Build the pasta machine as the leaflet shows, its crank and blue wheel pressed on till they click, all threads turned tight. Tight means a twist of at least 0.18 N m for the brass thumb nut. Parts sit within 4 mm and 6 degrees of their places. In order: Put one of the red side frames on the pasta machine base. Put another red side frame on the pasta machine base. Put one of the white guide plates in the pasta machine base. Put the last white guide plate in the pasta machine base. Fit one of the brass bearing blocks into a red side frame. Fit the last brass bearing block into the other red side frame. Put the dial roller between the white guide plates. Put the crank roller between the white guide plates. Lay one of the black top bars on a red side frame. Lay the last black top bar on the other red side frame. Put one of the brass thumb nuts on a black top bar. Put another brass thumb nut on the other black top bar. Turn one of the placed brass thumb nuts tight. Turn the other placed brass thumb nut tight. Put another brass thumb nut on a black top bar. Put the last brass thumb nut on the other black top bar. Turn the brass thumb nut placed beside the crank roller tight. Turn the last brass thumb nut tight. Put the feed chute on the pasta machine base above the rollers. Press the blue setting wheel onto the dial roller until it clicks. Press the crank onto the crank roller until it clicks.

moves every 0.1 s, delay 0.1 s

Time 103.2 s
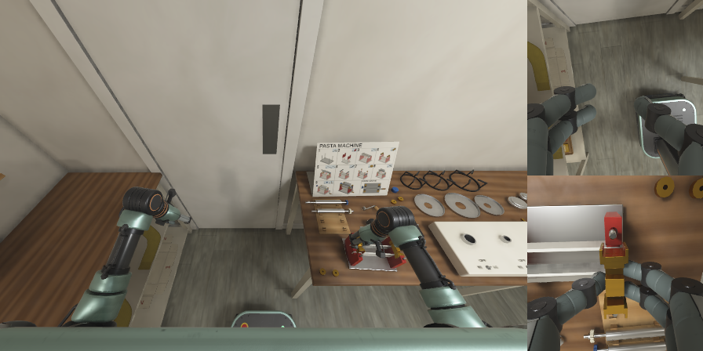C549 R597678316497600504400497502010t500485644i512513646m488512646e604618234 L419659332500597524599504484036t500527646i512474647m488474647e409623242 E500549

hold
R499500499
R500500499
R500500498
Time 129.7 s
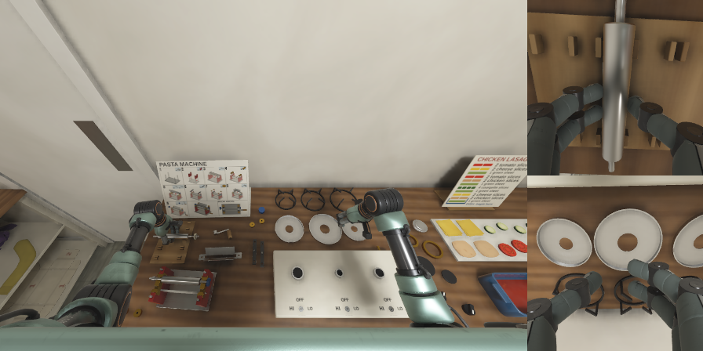C549 R584661332500597523400501497024t500479646i512520647m488520647e593624241 L397701334500600500500500400020t500518646i512482647m488482647e412621259 E500549

L500500499t500463477i500530485m500530485
Lt500465478
Lt500465478i500531485m500531485
hold
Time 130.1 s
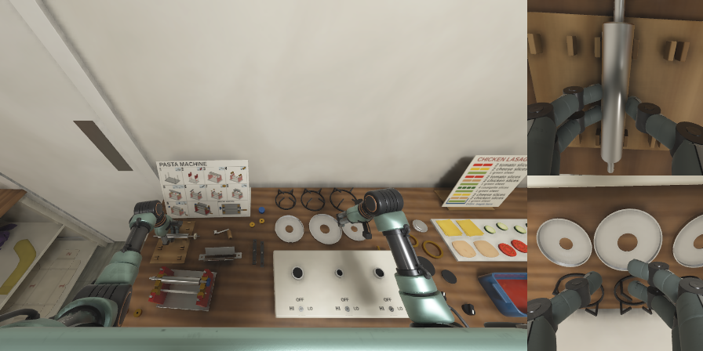C549 R584661332500597523400501497024t500479646i512520647m488520647e593624241 L397701334500600500500500400018t500517644i512482646m488482646e412621259 E500549

Lt500466479
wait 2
L500487499
L496476498500501501500
L480471492499506507500
L463474484498511513500
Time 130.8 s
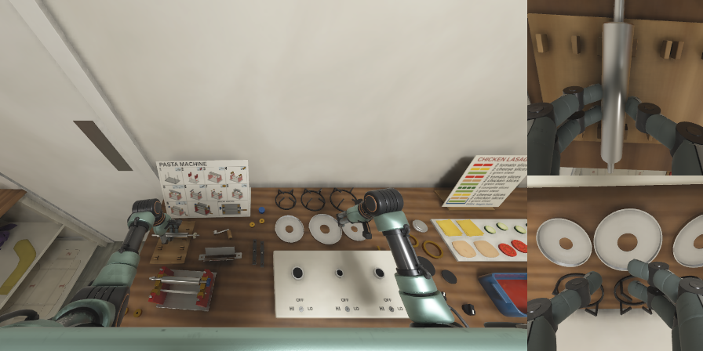C549 R584661332500597523400501497024t500479646i512520647m488520647e593623241 L395696334498600500499500400018t500517644i512482646m488482646e409620256 E500549

L450481477496515518500
L445486474495518520500
L444489473492520521500
L445488474491521522500
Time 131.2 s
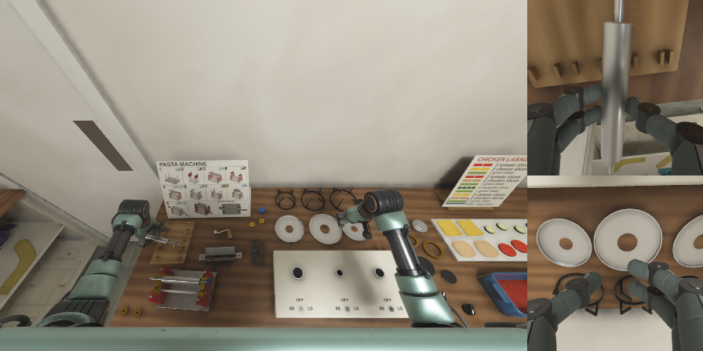C549 R584661332500597523400501497024t500479646i512520647m488520647e594624241 L374689324472596497477491403018t500517644i512482646m488482646e401618247 E500549

L448485476489522522500
L448482476487522522500
L452480479486522521500
L456479480485521520500
